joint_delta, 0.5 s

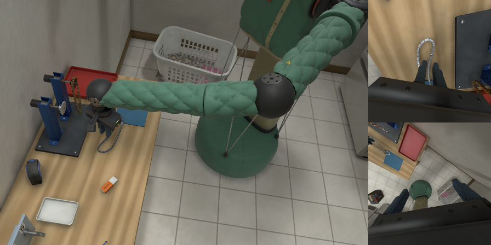R joints 127 64 -107 112 -70 99 -133, 667 -378 444, 0 0 -100, 0 -100 0, 110. L joints 92 16 -111 73 -82 71 -103, 909 -14 50, 0 0 -100, 37 -93 0, 16. Torso joints 669. Camera 1206 612 1032, -45 -41 -79, -78 62 12

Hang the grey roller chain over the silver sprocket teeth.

L489496494499488490502500
